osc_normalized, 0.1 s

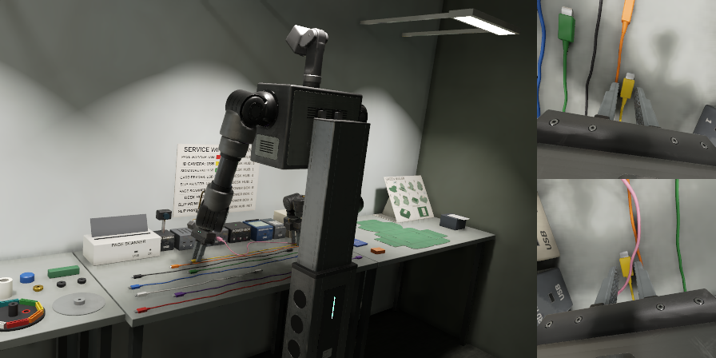R 385 -353 779, 0 -24 -97, -100 0 0, 26. L 398 193 779, 0 24 -97, 100 -2 0, 26. Base. Camera -1086 1131 1436, 75 -64 -17, -64 -76 10

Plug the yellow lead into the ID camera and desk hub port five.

[0.000, 0.000, 0.000, 0.000, 0.000, 0.000, 0.53, 0.000, 0.000, 0.000, 0.000, 0.000, 0.000, 0.53, 0.000, 0.000, 0.000]
